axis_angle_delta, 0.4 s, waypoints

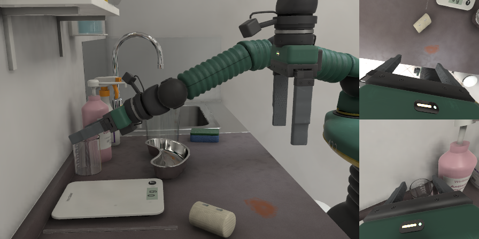R 851 -10 106, 90 -16 -42, -17 -98 0, 82. L 408 270 191, 0 0 -100, 0 -100 0, 110. Camera 594 886 359, 1 -97 -24, -100 0 -1

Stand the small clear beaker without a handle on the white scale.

right position: 0.1 0.2 -3.4; rotation: -0.09 1.00 0.03 0.6; gripper: 8.2
left position: 0.1 0.0 0.0; rotation: 0.86 -0.51 -0.02 0.1
